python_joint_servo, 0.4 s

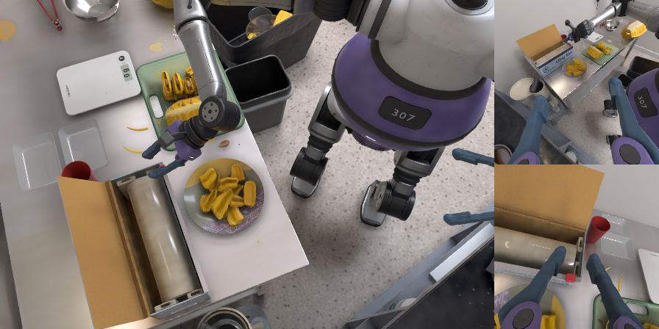R joints 85 73 -93 114 -149 83 93, 536 -497 978, 57 -57 -59, -71 -71 0, 37. L joints 77 38 -38 108 -70 79 -3, 436 81 1216, 6 -84 -54, -97 -18 16, 100. Torso joints 214. Camera 812 -149 1902, -36 -15 -92, -40 92 1
right.servo_j([1.485, 1.279, -1.631, 1.989, -2.604, 1.445, 1.628])
right.gripper.move(0.037)
left.servo_j([1.336, 0.672, -0.662, 1.889, -1.224, 1.387, -0.056])
left.gripper.move(0.100)
torso.move(0.214)

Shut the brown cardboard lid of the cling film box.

right.servo_j([1.615, 1.200, -1.598, 1.672, -2.408, 1.330, 1.356])
right.gripper.move(0.040)
left.servo_j([1.342, 0.673, -0.668, 1.886, -1.220, 1.384, -0.057])
